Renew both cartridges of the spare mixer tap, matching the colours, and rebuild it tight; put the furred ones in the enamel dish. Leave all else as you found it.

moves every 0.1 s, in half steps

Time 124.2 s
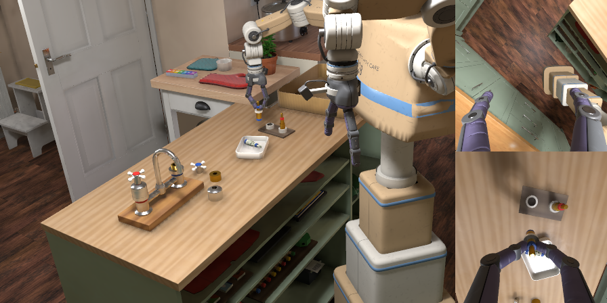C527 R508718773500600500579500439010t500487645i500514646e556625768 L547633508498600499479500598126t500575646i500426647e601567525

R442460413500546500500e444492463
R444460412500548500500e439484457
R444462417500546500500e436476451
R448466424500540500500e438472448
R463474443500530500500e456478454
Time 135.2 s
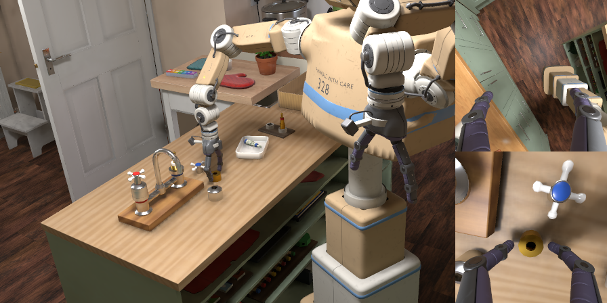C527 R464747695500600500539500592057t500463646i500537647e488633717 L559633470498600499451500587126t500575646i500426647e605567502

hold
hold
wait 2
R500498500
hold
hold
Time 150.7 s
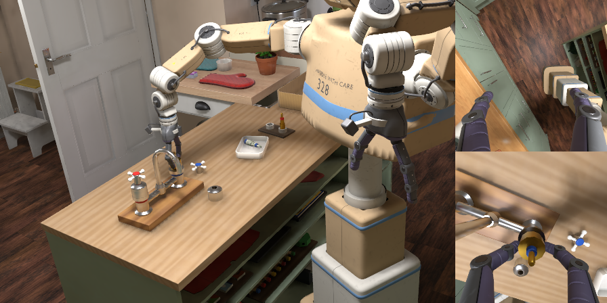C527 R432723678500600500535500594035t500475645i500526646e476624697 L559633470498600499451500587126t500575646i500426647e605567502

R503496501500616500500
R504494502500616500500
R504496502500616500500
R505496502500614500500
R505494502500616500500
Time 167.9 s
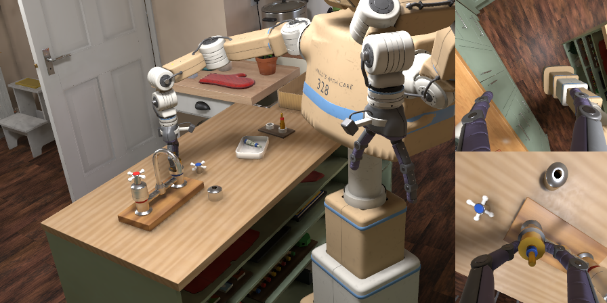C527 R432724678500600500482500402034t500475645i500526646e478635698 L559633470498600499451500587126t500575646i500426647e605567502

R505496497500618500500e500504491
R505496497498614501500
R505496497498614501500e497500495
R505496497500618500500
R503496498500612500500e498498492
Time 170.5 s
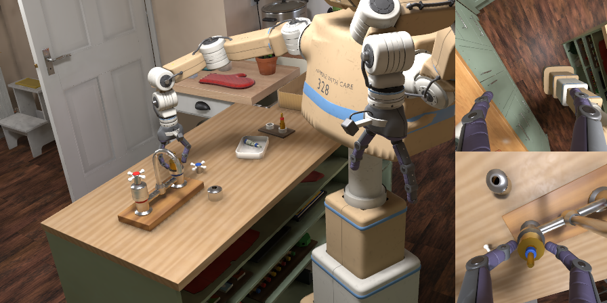C527 R432724678500600500418500443047t500468646i500532647e478635698 L559633470498600499451500587126t500575646i500426647e605567502

R504496500500390500500e494484494
R504496500500390500500
R503496501500390500500
R503496501500388500500
R504496500500388500500
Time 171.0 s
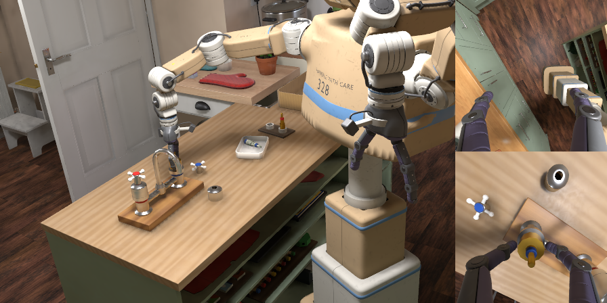C527 R432724678500600500505500400047t500468646i500532647e477632698 L559633470498600499451500587126t500575646i500426647e605567502

R504496500500390500500
R503498501500388500500
R502498499500390500500
R503496501501388502500e492484491
R504496500501392502500
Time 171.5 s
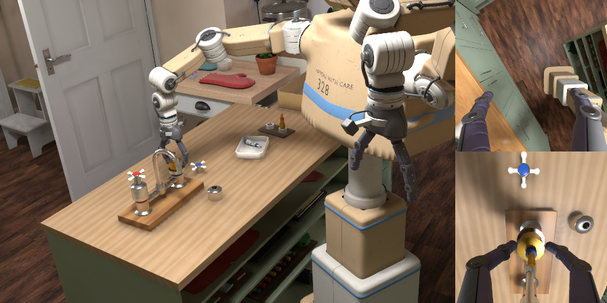C527 R432724678500600500588500452047t500468646i500532647e476629698 L559633470498600499451500587126t500575646i500426647e605567502

R504496500500390500500
R502496499500390500500
R503496501500390500500
R503496501500388500500
R504498500500390500500
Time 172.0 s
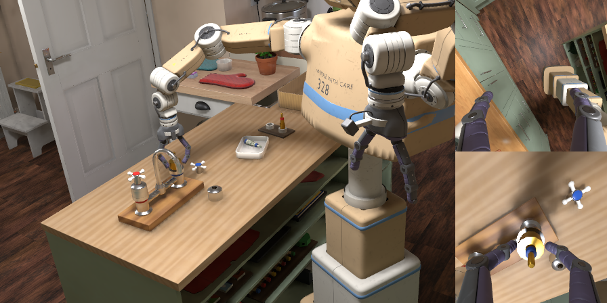C527 R432724678500600500587500549047t500468646i500532647e476625696 L559633470498600499451500587126t500575646i500426647e605567502

R503496501498390501500e497496495
R503496501498390501500
R503498501500390500500e501504493
R503498501501390502500e498508497
R503496501501390502500
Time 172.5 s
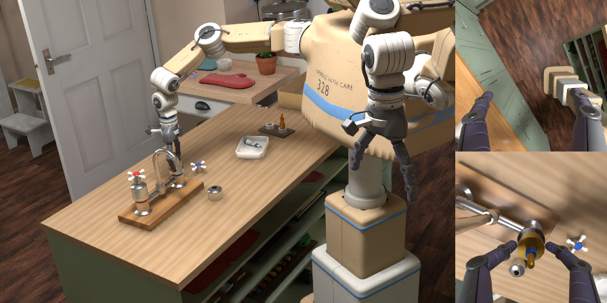C527 R432724678500600500506500600047t500468646i500532647e476625697 L559633470498600499451500587126t500575646i500426647e605567502

R504496500500404500500
R504496500500428500500
R502496499500458500500
hold
hold
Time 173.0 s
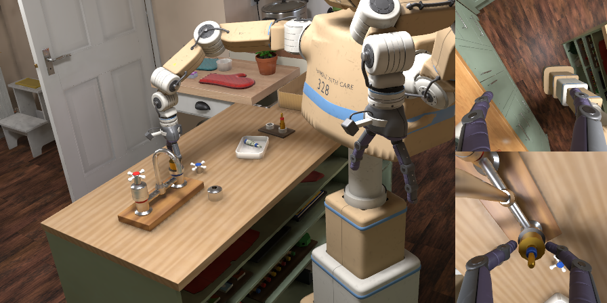C527 R432724678500600500462500593047t500468646i500532647e475623696 L559633470498600499451500587126t500575646i500426647e605567502

hold
Rt500504500i500495500
hold
Rt500504500i500495500
Rt500504501i500499500
Rt500504501
Rt500506498i500488497
Rt500521491i500466486
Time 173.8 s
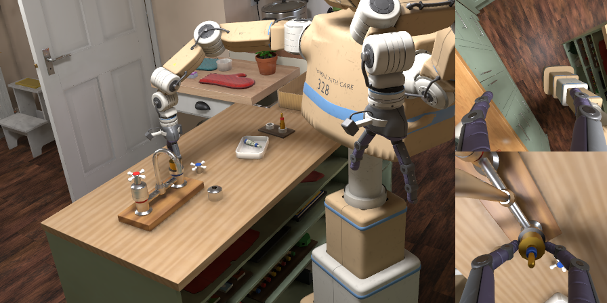C527 R432724678500600500462500593038t500474646i500528647e475623696 L559633470498600499451500587126t500575646i500426647e605567502

Rt500534483i500450471
R503496501500516500500t500537480i500447466
R504496500500544500500t500538480i500447466
R504496500500574500500
R503496501500598500500t500537480
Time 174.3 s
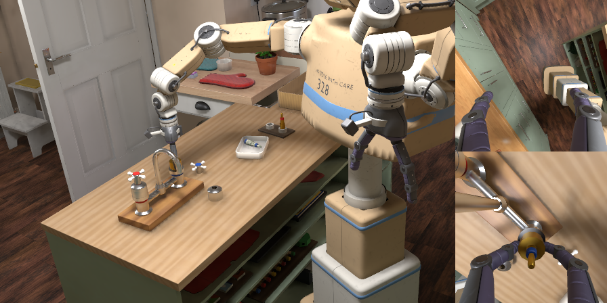C527 R432724678500600500491500600034t500475645i500526646e476624696 L559633470498600499451500587126t500575646i500426647e605567502

R503496501500612500500
R504496500500616500500
R505496502500618500500
R505496502500618500500
R505496502500618500500
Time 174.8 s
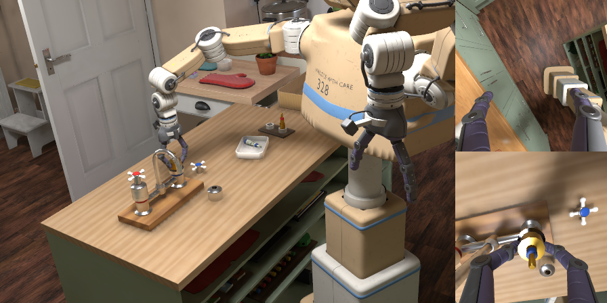C527 R432724678500600500582500558034t500475645i500526646e476628697 L558633470498600499451500587126t500575646i500426647e605567502

R504496500500616500500
R504496500500614500500
R506496499500614500500
R506496499500618500500
R506496499500618500500
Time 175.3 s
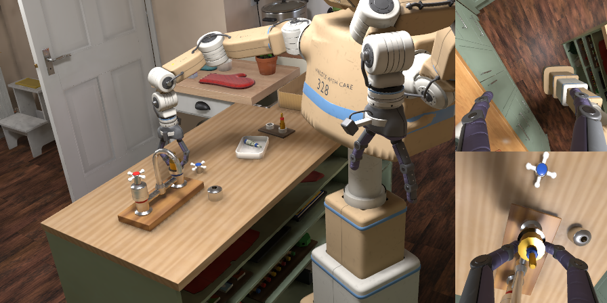C527 R432724678500600500590500457034t500475645i500526646e477632698 L558633470498600499451500587126t500575646i500426647e605567502

R506496499500618500500
R506496499500614500500
R506496499500616500500
R506496499500614500500
R505496497500618500500
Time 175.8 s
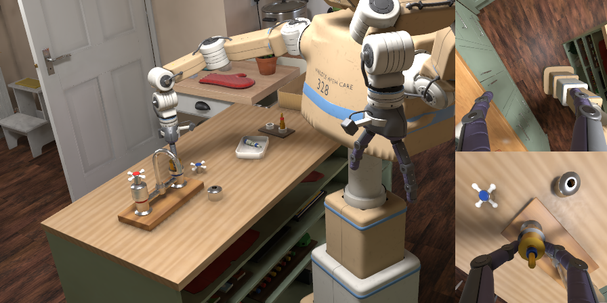C527 R432724678500600500506500400034t500475645i500526646e478636699 L558633470498600499451500587126t500575646i500426647e605567502

R505496497500616500500e497504490
R505496497500616500500
R505496497500616500500e497500490
R503496498500614500500
R503496498500614500500e497498490
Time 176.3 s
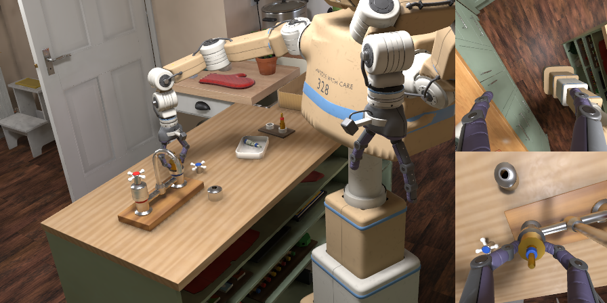C527 R432724678500600500415500447034t500475645i500526646e478637698 L559633470498600499451500587126t500575646i500426647e605567502

R503496498498606501500
R503496498498590501500
R503496498500564500500e498500492
R503496498500530500500
R503494498500510500500
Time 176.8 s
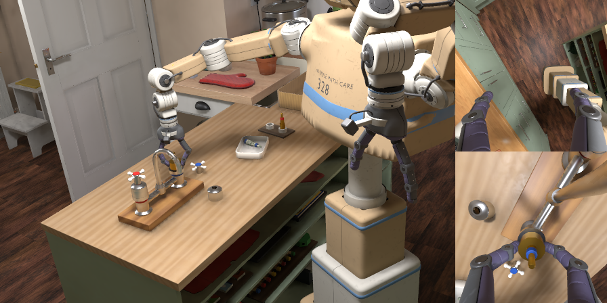C527 R433724678500600500401500511034t500475645i500526646e478637698 L559633470498600499451500587126t500575646i500426647e605567502

hold
hold
Rt500520492i500469488
Rt500501500i500499500
Rt500498500i500502500
Rt500496500i500504500
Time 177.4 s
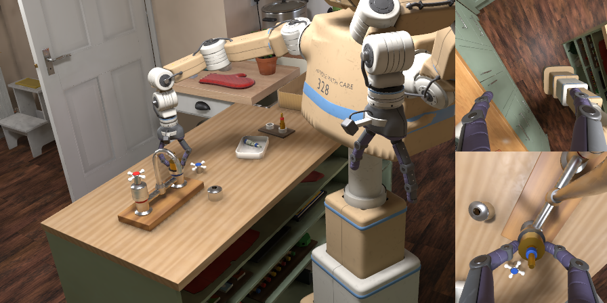C527 R432724678500600500401500511038t500473645i500528646e478637698 L559633470498600499451500587126t500575646i500426647e605567502

R503498501t500490500i500509500
Rt500484500i500515500
Rt500488500i500511500
Rt500494500
hold
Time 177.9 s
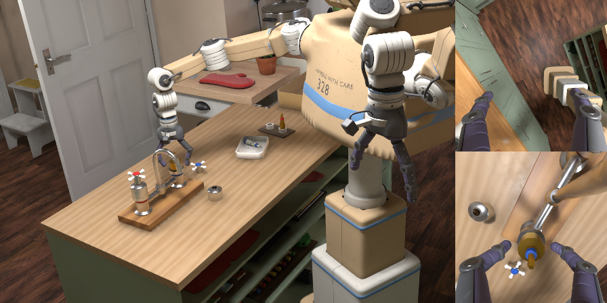C527 R432724678500600500401500512067t500458645i500542646e478637698 L559633470498600499451500587126t500575646i500426647e605567502

Rt500500501
R504490500
R504478500e498484501
R503458501e498468505
R503436501e494454506
R510426497500488500500e496452509
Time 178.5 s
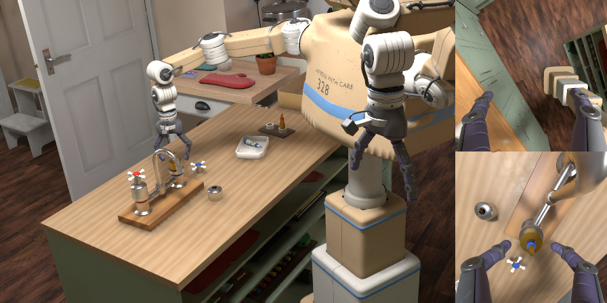C527 R432716678500600500401500512067t500458646i500542646e478631700 L559633470498600499451500587126t500575646i500426647e605567502

R520426491500468500500e504452516
R537458484500456500500e506462519
R555510476502452499500e506480515
R566552470502454499500e502504508
R568566466499456498500e502520503
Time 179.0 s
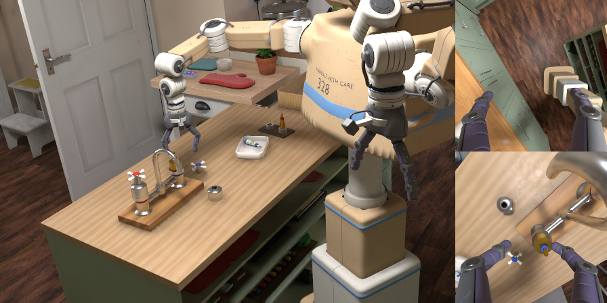C527 R443713673499600501403500476067t500458646i500542646e480623706 L559633470498600499451500587126t500575646i500426647e605567502

R568568466497456499500
R571568467497456499500
R569566468499458498500
R563560469500462500500
R551550476498468501500
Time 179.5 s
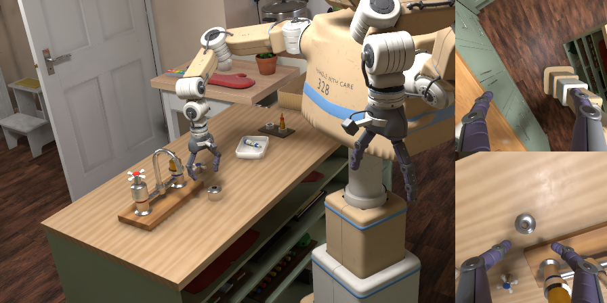C527 R460731665500600501419500441067t500458646i500542646e480632705 L559633470498600499451500587126t500575646i500426647e605567502

R533532486498478501500
R521518493500488500500
R510504497
hold
hold
hold
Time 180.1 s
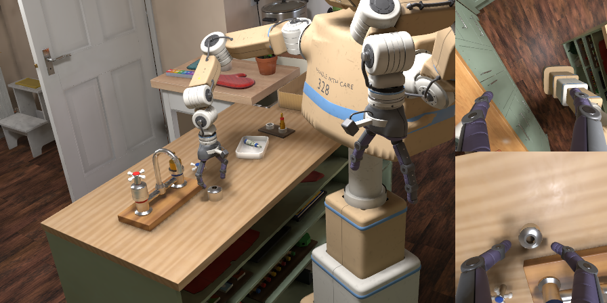C527 R465736662500600500426500433067t500458646i500542646e480634703 L559633470498600499451500587126t500575646i500426647e605567502

hold
hold
R501498502
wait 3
R501508502
R504522502
R504538502
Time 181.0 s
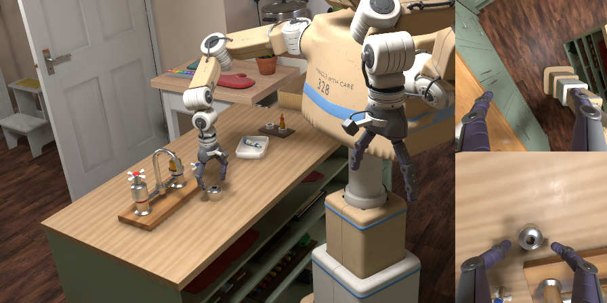C527 R465738663500600500426500433067t500458646i500542646e480636703 L559633470498600499451500587126t500575646i500426647e605567502

R503548501
R501544502
R503532501498498501500
R503514501
hold
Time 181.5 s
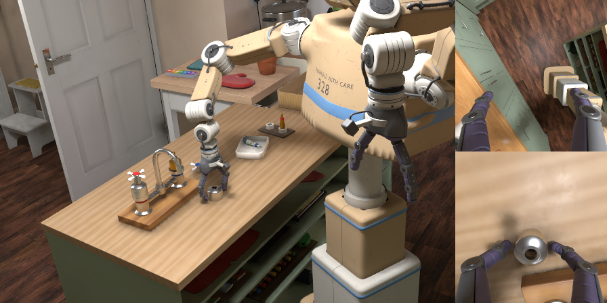C527 R465748663500600500426500432067t500458646i500542646e480641700 L559633470498600499451500587126t500575646i500426647e605567502

hold
R503498501
Rt500505500i500495500
hold
Rt500505499i500495500
Rt500505500i500495500
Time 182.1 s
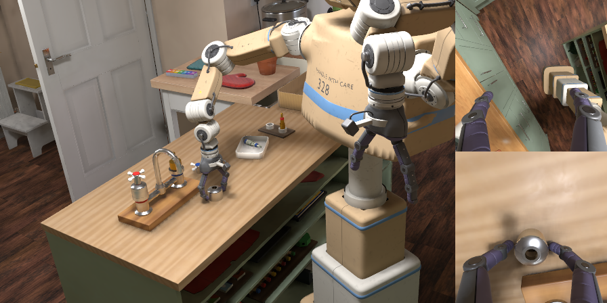C527 R465749663500600500426500432058t500463646i500538646e480641700 L559633470498600499451500587126t500575646i500426647e605567502

Rt500505500i500495500
Rt500505500i500495500
Rt500505500i500495500
Rt500502500i500495500
Rt500504499i500493499
Rt500509498i500486497
R503496501t500514496i500480495
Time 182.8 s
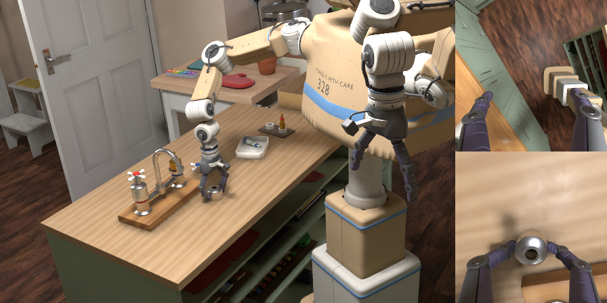C527 R465748663500600500426500432046t500469646i500532646e480641700 L559633470498600499451500587126t500575646i500426647e605567502

R503484501
R501470502t500515497i500480495
R501456502500494500500t500514497
R498442501500488500500
R490424506500478500500
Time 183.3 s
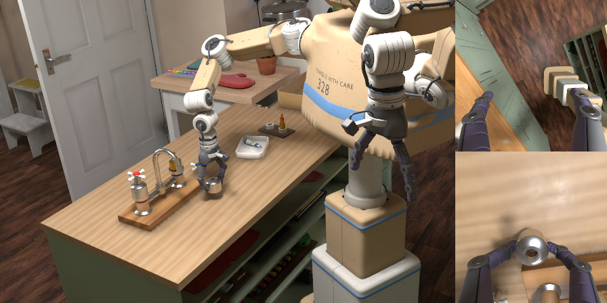C527 R464738663500600500431499428045t500469646i500532646e480637703 L559633470498600499451500587126t500575646i500426647e605567502

R479408512500466500500
R463410521502462499500
R449416527502462499500
R435422532502462499500e494456497
R430428535500462500500
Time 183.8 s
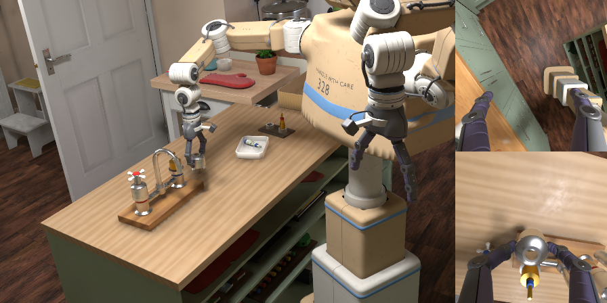C527 R451716669500600500459500409045t500469646i500532646e481625708 L559633470498600499451500587126t500575646i500426647e605567502

R430432535500464500500
R430434535500464500500e488458475
R433440531503464501500e483452461
R442454528503468501500e483462457
R462484519501474502500
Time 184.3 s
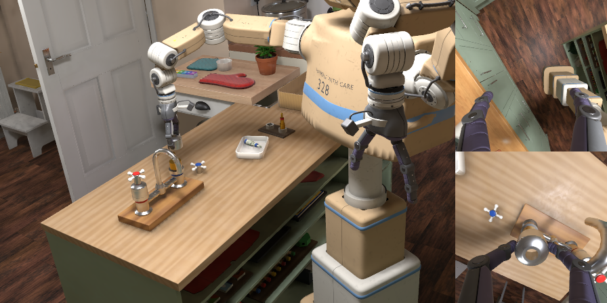C527 R433702677501600499489499401045t500469646i500532646e478614702 L559633470498600499451500587126t500575646i500426647e605567502

R484508509501480502500
R498512505
R503504501
hold
hold
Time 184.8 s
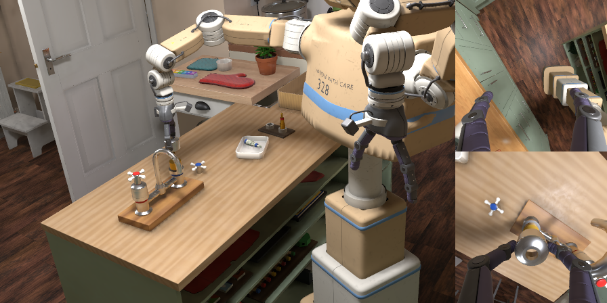C527 R432705678500600500495500400045t500469646i500532646e477615700 L559633470498600499451500587126t500575646i500426647e605567502

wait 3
R504496500
hold
hold
R504510500
R504526500
R503540501
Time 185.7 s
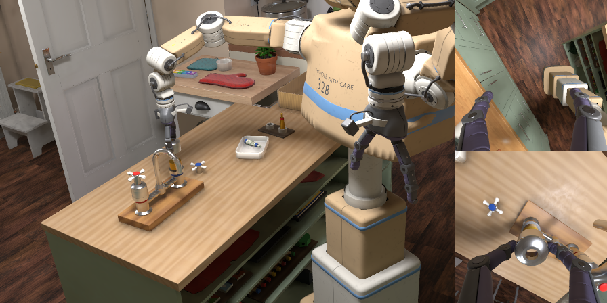C527 R432708678500600500495500400045t500469646i500532646e477617700 L559633470498600499451500587126t500575646i500426647e605567502

R503548501
R503542501
R503534501
R503530501
R504528500
